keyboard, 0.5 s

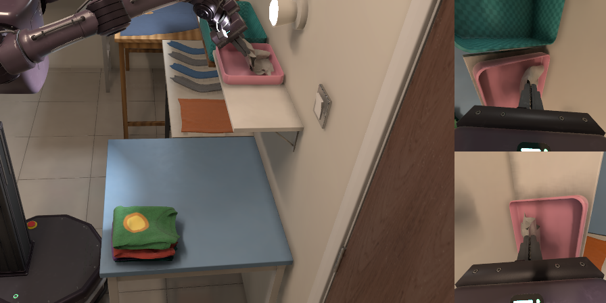R 126 722 1411, 65 74 14, -74 67 -11, 2. L 111 719 1515, 68 72 -12, 73 -67 11, 2. Base. Camera 1203, 6 63 77, 100 -9 0

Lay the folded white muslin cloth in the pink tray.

R> a18 f18 s3 k1 j7 L> a19 f19 s2 k1 j7
